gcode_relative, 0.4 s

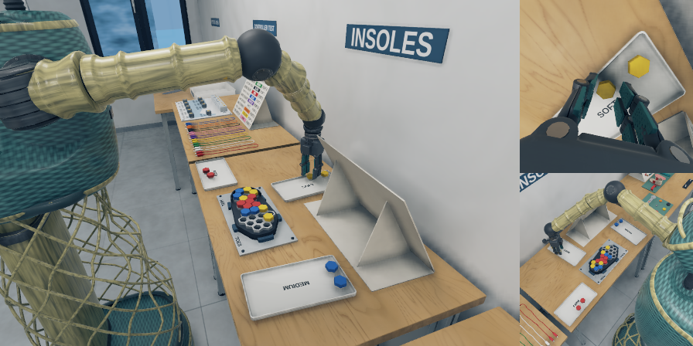R 882 -52 43, -1 -1 -100, 51 -86 0, 40. Base. Camera 329 -1034 641, 28 84 -47, 94 -34 -4

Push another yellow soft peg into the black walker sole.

G91 G1 X0.1 Y0.0 Z-5.2
